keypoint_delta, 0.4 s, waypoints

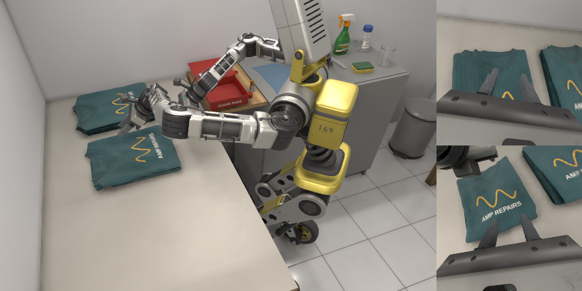R -191 844 1072, -70 70 -13, -19 0 98, 46. L -369 833 993, -71 69 -8, -11 0 99, 46. Base. Camera 1748, -1 68 73, 100 1 0

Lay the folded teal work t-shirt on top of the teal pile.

R499500498500500500500500500 L500500497499500501499501501 B504500481
